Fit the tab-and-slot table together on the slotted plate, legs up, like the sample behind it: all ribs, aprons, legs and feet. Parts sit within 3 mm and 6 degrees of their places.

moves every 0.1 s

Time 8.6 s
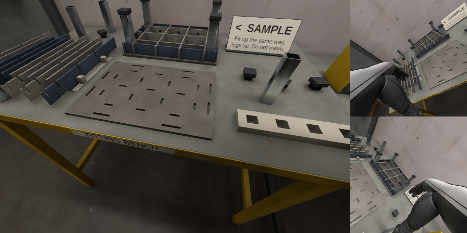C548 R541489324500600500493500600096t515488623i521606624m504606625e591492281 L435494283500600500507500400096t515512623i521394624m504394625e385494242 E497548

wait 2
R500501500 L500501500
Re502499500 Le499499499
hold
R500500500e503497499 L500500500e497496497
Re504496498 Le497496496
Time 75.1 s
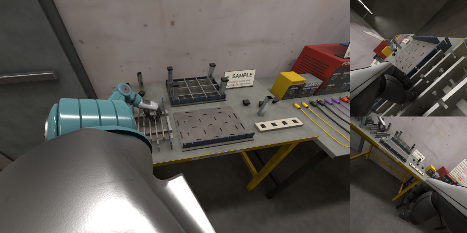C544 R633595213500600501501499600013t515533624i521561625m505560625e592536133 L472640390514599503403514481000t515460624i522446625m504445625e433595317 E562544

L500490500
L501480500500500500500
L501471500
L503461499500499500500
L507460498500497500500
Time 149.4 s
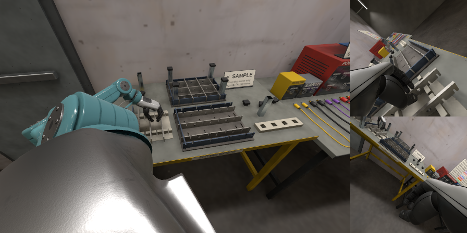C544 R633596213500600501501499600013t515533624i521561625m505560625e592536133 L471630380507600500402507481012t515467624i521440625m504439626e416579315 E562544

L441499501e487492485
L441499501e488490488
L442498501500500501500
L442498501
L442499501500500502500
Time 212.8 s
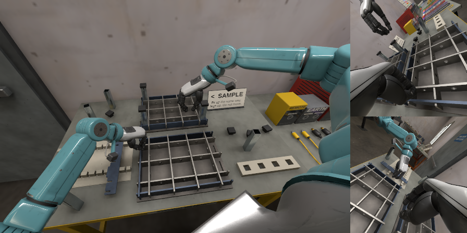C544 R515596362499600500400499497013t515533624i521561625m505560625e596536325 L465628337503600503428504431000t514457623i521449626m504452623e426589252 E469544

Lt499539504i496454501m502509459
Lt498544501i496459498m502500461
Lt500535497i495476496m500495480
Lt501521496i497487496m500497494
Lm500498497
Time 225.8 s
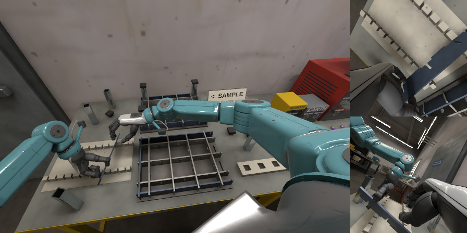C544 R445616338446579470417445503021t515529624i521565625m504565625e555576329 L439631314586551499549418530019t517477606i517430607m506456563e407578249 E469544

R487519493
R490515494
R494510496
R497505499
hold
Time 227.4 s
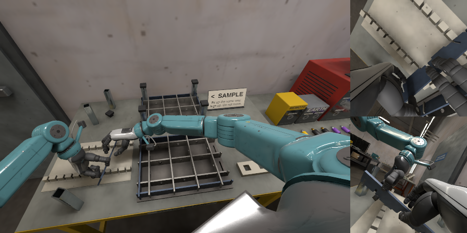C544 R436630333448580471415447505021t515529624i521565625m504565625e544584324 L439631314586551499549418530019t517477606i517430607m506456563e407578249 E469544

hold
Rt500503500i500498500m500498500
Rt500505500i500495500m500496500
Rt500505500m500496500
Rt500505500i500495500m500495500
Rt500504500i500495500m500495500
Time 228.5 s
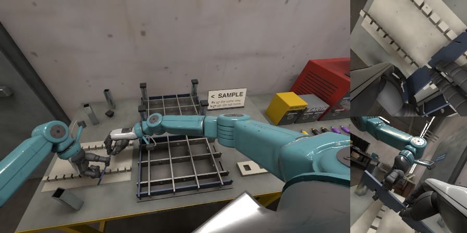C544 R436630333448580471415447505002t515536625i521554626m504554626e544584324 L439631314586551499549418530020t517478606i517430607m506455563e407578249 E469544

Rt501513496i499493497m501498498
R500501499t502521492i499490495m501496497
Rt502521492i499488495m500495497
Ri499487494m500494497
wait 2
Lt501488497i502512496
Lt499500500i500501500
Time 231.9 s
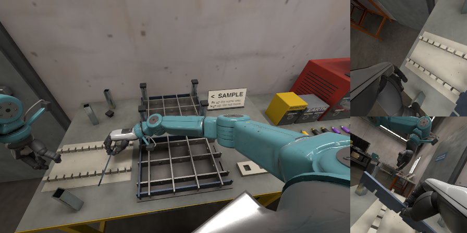C544 R436631333448580471415447505000t515539624i520553625m504554625e544584324 L401608305550585480586449499037t515489613i515417614m506456574e389557241 E469544

R500487500 L463478464512519522500e467486447
R500480500 L468478458514519521500
R507475500501500500500e512481513 L472480456515518519500
R517475501501500499500e521476514 L476481457514517517500
R531482502502499497500 L482486465511514513500
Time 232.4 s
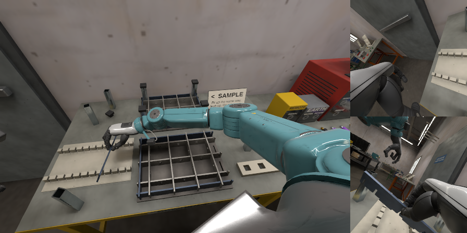C544 R439621333449581472415448505000t515539624i520553625m504554625e550577329 L383598285510599494592489462037t515489613i515417614m506456574e376550209 E469544

R544492502503499494500 L489491476507509509500
R552498502504498493500 L495496488503505505500
R555499503505498493500 L498498496501502502500e500503492
R556500502505498493500
R556500502504498493500e543478495
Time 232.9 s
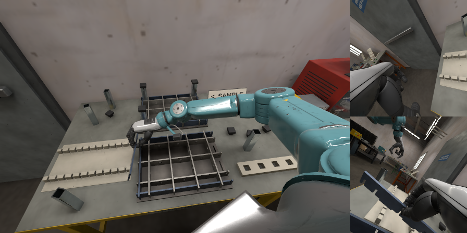C544 R465620334459588478409458499000t515539624i520553625m504554625e572565331 L379595278500600500588500453037t515489613i515417614m506456574e375550197 E469544

R556499502504498493500e540478492
R556500503504498493500e539480489
R556500503505498492500t504520492i500488495
R556500502505498492500
R556500502505498493500
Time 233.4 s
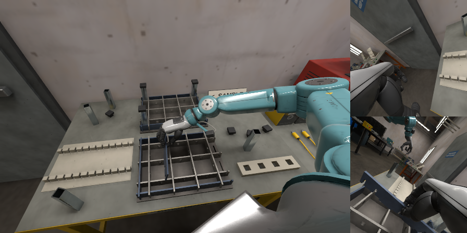C544 R494620336471595485405470493000t515539624i521553625m504554625e593555325 L380595278500600500588500453037t515489613i515417614m506456574e375550197 E469544

R556500502504498493500
R556500503504498493500
R556501503504498492500
R555500502505498492500
R555500502505498493500
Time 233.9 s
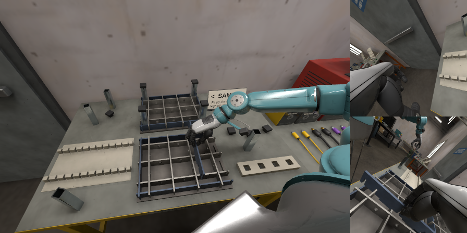C544 R524621338484598493402483488000t516539624i521553625m504554625e609547313 L380595278500600500588500453037t515489613i515417614m506456574e375549197 E469544

R553500502504498493500
R548500502503498493500
R539502501503499494500
R528505501502499496500
R517508501
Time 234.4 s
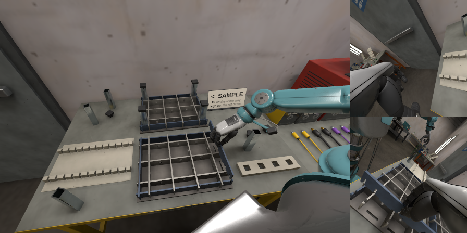C544 R547623339494600499401493485000t516539624i521553625m504554625e617541303 L380595278500600500588500453037t515489613i515417614m506456574e375550198 E469544

R508508500501500499500
R503506500
hold
hold
hold
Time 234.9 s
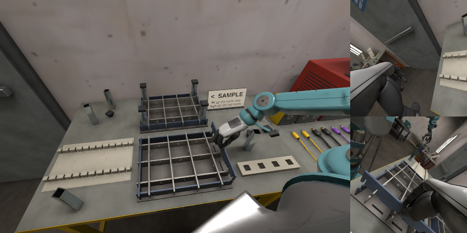C544 R549625340494600500401494485000t516539624i521553625m504554625e617541303 L380595278500600500588500453037t515489613i515417614m506456574e375550198 E469544

Lt500501501i500499502m500500501
Lt501505506i501494507m499499512
Lt503512510i503486510m498491532
Lt497518509i505482508m498462546
Lt498516504i505486503m499441536
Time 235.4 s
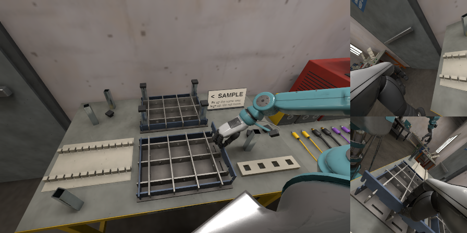C544 R549625340494600500401494485000t516539624i521553625m504554625e617541303 L380595278500600500588500453063t516502623i518401625m504446609e375550198 E469544

Lt501510500m500449517
Lt501505499m501475502
Lm500490500
Lm500496500
hold
R500500500
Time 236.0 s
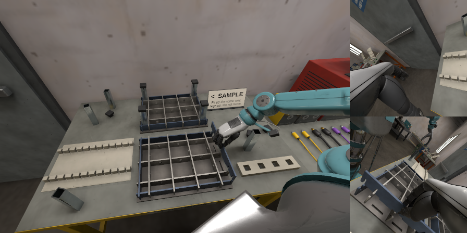C544 R549625340494600500401494485000t516539624i521553625m504554625e617541303 L380595278500600500588500453096t515513623i521395624m504394626e375550198 E469544

R500501500
R500504499499500500500
R500506499
R500507499499500501500
R500508499
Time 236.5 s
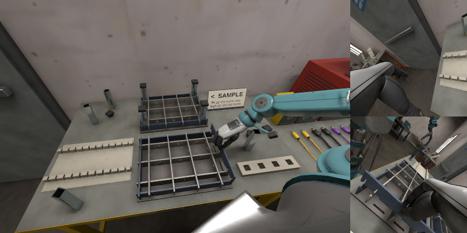C544 R549628339494600498401494485000t516539624i521553625m504554625e616542304 L380595278500600500588500453096t515513623i521395624m504394626e375550198 E469544

R500510500
R500511500500499500500
R500510499
R500507500
R500503500
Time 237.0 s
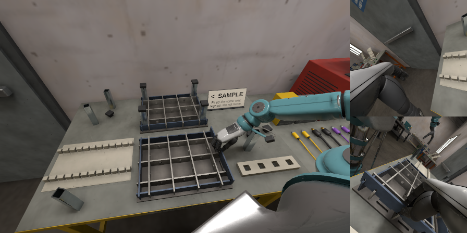C544 R549634339494600498401493484000t516539624i521553625m504554625e614544307 L380595278500600500588500453096t515513623i521395624m504394626e375550198 E469544

hold
hold
R500499500
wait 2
R500499500
R500500500
R500502500500501501500
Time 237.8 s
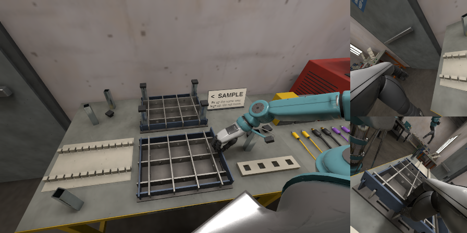C544 R549634339494600498401493484000t516539624i521553625m504554625e614545307 L380595278500600500588500453096t515513623i521395624m504394626e375550198 E469544

R500503500
R500503500
R500502500
hold
Rt502519492
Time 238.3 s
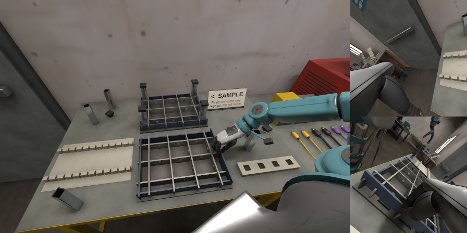C544 R549636339493600498401493485000t516539624i521553625m504554625e614545307 L380595278500600500588500453096t515513623i521395624m504394626e375550198 E469544

hold
hold
R500500500t501510497i500494498m500497499 L502496500
R500499500t500500501i500499500m500499500 L506493501500499500500t500497501i500502501m500503500
R500495500t500499500i500501500m500501500 L516500505500496501500t500492502i500508501m500508500
R502491500t500499499i500501499m500502499 L527510509500493501500t500489502i500511501m500511500
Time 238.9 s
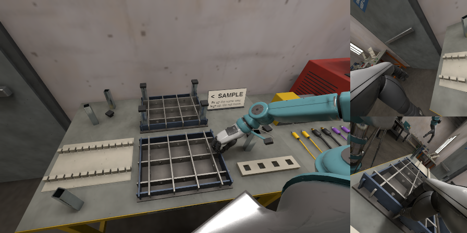C544 R549635340493600498401492485001t516538625i521554626m504554625e614545307 L383594279500600500589500455096t515510624i521398625m504397626e375550201 E469544

R507494499t500496499i500505500m500505500 L537519512500491501500t500489501i500512500m500511500
R512500499i500506500m500505500 L542522513501490501500t500490500i500511500m500511500
R510506499 L545523514501489501500t500491500i500511500m500511500e514515549
R504508500 L545522514500489502500t500491500i500511500m500512500e516505552
R500506500t500499500 L539521513500490502500t500491500i500504500m500506500e518499549
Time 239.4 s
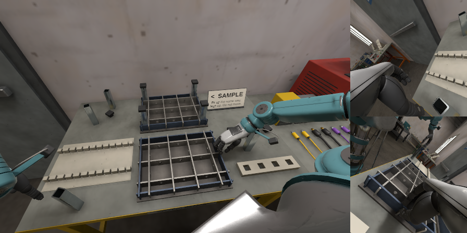C544 R552636339493600498401492485010t516534624i521560625m504560625e615544306 L404605286498600501596503472061t515493625i521417626m504416626e381557224 E469544

R500502500 L532520510500492501500t500492500i500504500m500505500e517498539
R500495500 L520516506500495500500t500499499i500504499m500502499e512498524
R500488500 L509512502500498500500t501486498i500514498m500508498e505497511
R497477501500501499500 L502507501t500498500i500501500m500502500
R494467503 L500503500t500490499i500504500m500504500
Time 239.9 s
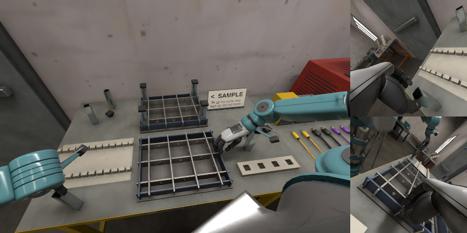C544 R552631339493600498401493486011t516534624i521560625m504560625e616543305 L413613289496600501598504480039t516481624i521428625m504424625e386556236 E469544

R491458505500503498500 Lt499504500i500494501m500498501
R488453507500504498500
R486451507500505497500e505495492
R486452508500505497500e504498495
R487457507500504498500
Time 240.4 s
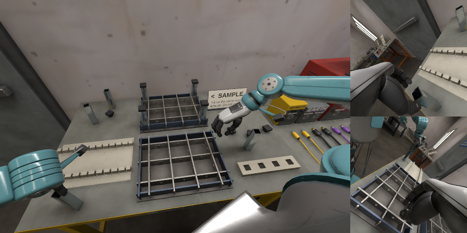C544 R546607343498600499400498492011t516534624i521560625m504560625e619538300 L413612289496600501598504480047t515484624i521422625m504422625e386556236 E469544

R489462506500504498500
R492474503500503498500
R495484503
hold
R499498501
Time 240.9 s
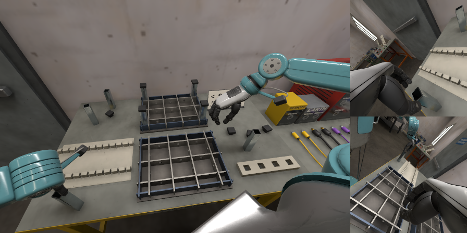C544 R543595345500600500400500497011t516534624i521560625m504560625e618538301 L413613289496600501598504480047t515484624i521422625m504422625e386556236 E469544

hold
hold
L499505501500499500500
L499510501e501499502
L500518501500498500500e502499504
L500521501e503503504
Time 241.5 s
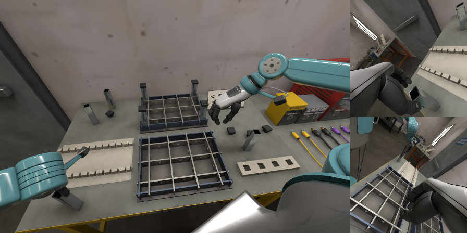C544 R543595345500600500400500496011t516534624i521560625m504560625e618538301 L413617290496600501598504481047t515484624i521422625m504422625e386557237 E469544

L500519501500499499500e502507501
L500514500e501506499
L500507499500500500500
hold
L500500500
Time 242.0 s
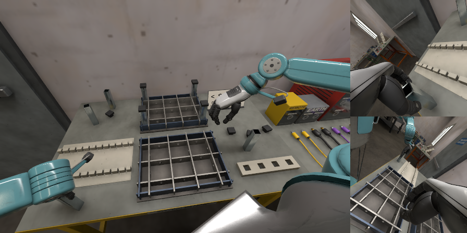C544 R543595345500600500400500497011t516534624i521560625m504560625e618538301 L413623290497600501598503482047t515484624i521422625m504422625e387559237 E469544

Lt500497500i500503500m500503500
Lt500491500i500509500m500509500
Lt500488500i500512500m500512500
Lt500489500i500513500m500512500
Lt500490501i500512500m500512500
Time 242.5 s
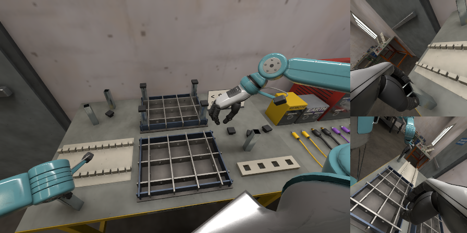C544 R543595345500600500400500496011t516534624i521560625m504560625e618538301 L413623290497600501598503482027t515475624i521433626m504433626e387559237 E469544

Lt500498499i500503499m500501499
Lt501488496i500506497m500502497
Lt502478492i500511495m500504496
Lt502477492i499514495m500507497
Lt502478493i499516495m500509497
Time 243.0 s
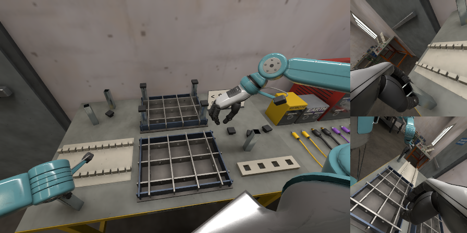C544 R543595345500600500400500496011t516534624i521560625m504560625e618538301 L413623290497600501598503482024t515473624i521434625m504433625e387559237 E469544

hold
hold
hold
L500494501
L501487501
L506480504501503500500e499484505
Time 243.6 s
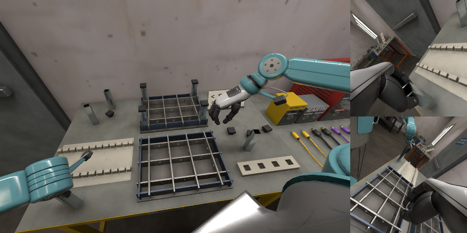C544 R543595345500600500400500496011t516534624i521560625m504560625e618538301 L413620290497600501598503482024t515474624i521435625m504434625e387558237 E469544

L510478507501508500500e499476508
L511482509502517500500e497479502
L511489508502524500500e493486493
L512492509503528499500e492489489
L515493511504529499500
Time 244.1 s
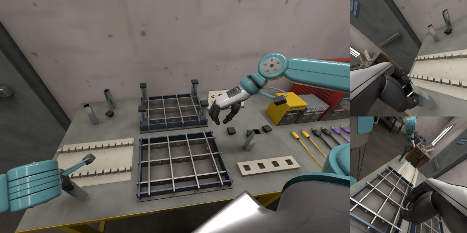C544 R543595345500600500400500496011t516534624i521560625m504560625e618538301 L419613295499600506585504447024t515474624i521435625m504434625e385549237 E469544

L516493513504528499500
L517493513504528499500
L517493513504528499500
L517493512504529499500
L517492511504529499500
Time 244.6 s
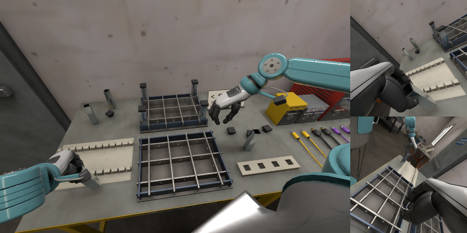C544 R543595345500600500400500496011t516534624i521560625m504560625e618538301 L428610302504599512548508413024t515474624i521435625m504434625e382546231 E469544

L517492510504529499500
L517493509504528499500
L517493508504528499500e497490494
L518493507503529498500e498488496
L519493506502529497500e500485500
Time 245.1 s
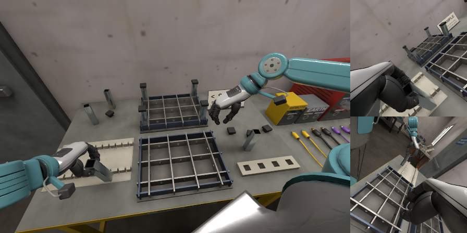C544 R543595345500600500400500497011t516534624i521560625m504560625e618538301 L438607306512598513498514401024t515474624i521435625m504434625e380543227 E469544

L519493505501528496500e502479505
L519493503501528496500e506472511
L518493502501526496500e512464518
L518493501500523496500e523450527
L515494503501519497500e540435537
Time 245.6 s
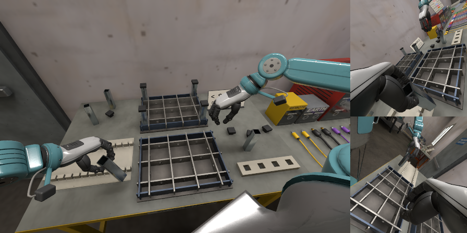C544 R543595345500600500400500496011t516534624i521560625m504560625e618538301 L448604307523597506455516412024t515474624i521435625m504434625e385526235 E469544

L512492504502518497500e546443536
L511493501501518497500e534468525
L515496495498521497500e522488518
L517495497499524497500e518498518
L520494498500527497500e517504519
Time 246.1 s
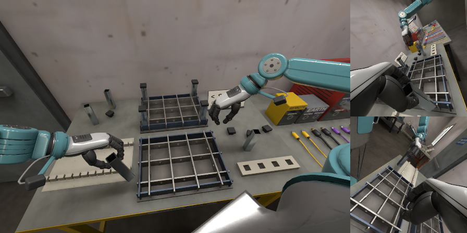C544 R543596345500600500400500496011t516534624i521560625m504560625e618538301 L455602307529596497426520435024t515474624i521435625m504434625e401511249 E469544

L522494498500528497500e515510519
L519495498500528496500e512516518
L515497498500529496500e510522518
L513501499500526496500e508527517
L515510499500518498500e506529515
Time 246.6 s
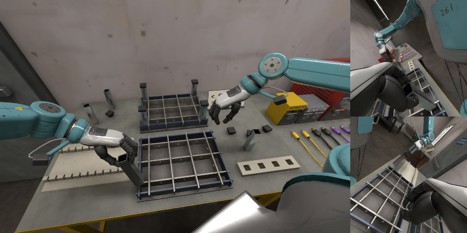C544 R543595345500600500400500497011t516534624i521560625m504560625e618538301 L464601306529594483406525477024t515474624i521435625m504434625e407519258 E469544

L515517498500509499500e504525511
L510518498500503499500e501519505
L504513499e498515502
L500507500e499507501
Lt502477493m501507498e500502501
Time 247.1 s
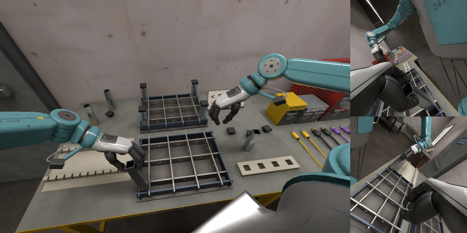C544 R543596345500600500400500496011t516534624i521560625m504560625e618538301 L467608306529594481405526482024t515474624i521435625m504434625e407529261 E469544

L500499500
hold
hold
hold
L500506501498501499500e499512501
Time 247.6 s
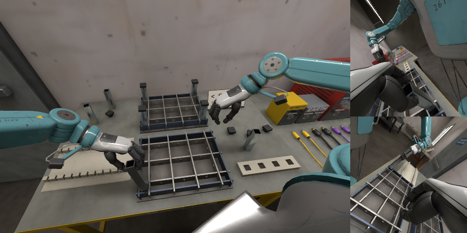C544 R543595345500600500400500497011t516534624i521560625m504560625e618538301 L467608305529594481405526482024t515474624i521435625m505434625e407528261 E469544

L499512503496501498500e502521505
L497512504e501519503
L495506504e499512501
L494501505e497509499
L494500504500500501500e497506498
